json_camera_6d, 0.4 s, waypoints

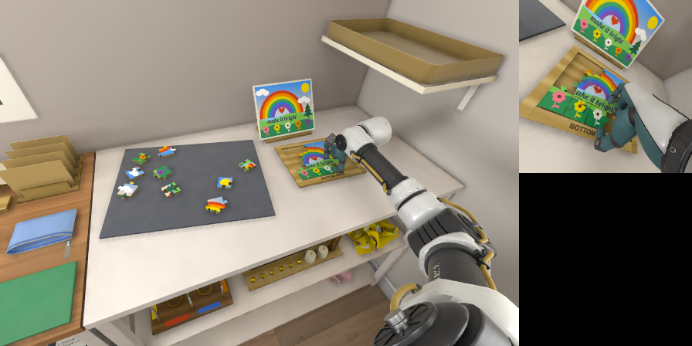R 242 -29 855, -7 74 67, -22 -67 71, 35, tips 15 13 110, 15 81 111, 6 44 73, -10 40 65, -21 39 59. Base. Head -35 38. Camera 579, 5 -73 -68
{"arm": {"position": [0.242, -0.029, 0.855], "rotation": [-0.974, 0.100, -0.205, -0.218, -0.670, 0.709], "gripper": 0.035, "thumb": [0.015, 0.013, 0.110], "index": [0.015, 0.081, 0.111], "middle": [0.006, 0.044, 0.073], "ring": [-0.010, 0.040, 0.065], "little": [-0.021, 0.039, 0.059]}, "base": [0.000, 0.000, 0.000], "head": [-0.619, 0.670]}

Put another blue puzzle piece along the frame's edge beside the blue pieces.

{"arm": {"position": [0.202, -0.043, 0.848], "rotation": [-0.973, -0.189, 0.133, 0.226, -0.652, 0.723], "gripper": 0.035, "thumb": [0.015, 0.012, 0.110], "index": [0.015, 0.081, 0.111], "middle": [0.006, 0.044, 0.075], "ring": [-0.010, 0.040, 0.066], "little": [-0.021, 0.040, 0.059]}, "base": [0.000, 0.000, 0.000], "head": [-0.618, 0.670]}
